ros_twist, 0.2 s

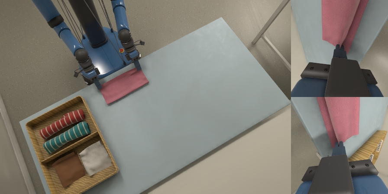R 566 -167 23, 67 0 -74, 74 0 67, 2. L 577 109 25, 67 0 -74, -74 0 -67, 2. Base. Camera 1169 -102 1318, -29 11 -95, 48 88 -4

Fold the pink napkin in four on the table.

right_twist: {linear: {x: 0.004, y: -0.001, z: 0.007}, angular: {x: 0.00, y: 0.00, z: 0.00}}
right_gripper: {position: 0.017}
left_twist: {linear: {x: 0.001, y: 0.000, z: 0.011}, angular: {x: 0.00, y: -0.02, z: 0.00}}
left_gripper: {position: 0.017}
cmd_vel: {linear: {x: 0.000, y: 0.000}, angular: {z: 0.00}}
